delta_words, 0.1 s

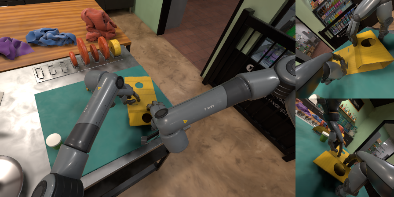R 99 593 364, -5 95 31, -15 -32 94, 72, tips 17 5 124, 28 93 125, 6 94 124, -16 90 120. L -20 615 449, 3 100 1, -82 3 -57, 0, tips 36 -78 94, 29 -110 121, 6 -40 65, -13 -37 60. Base. Camera 636, 11 78 62, 99 -13 0

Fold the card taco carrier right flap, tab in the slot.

R down 2 tipnear 1 close 10t500506500i500495500m500496500r500498501 L left 2 down 10 near 1 tipnear 1 tipleft 2t500500500i499509502m500500501r500500500 B500500500
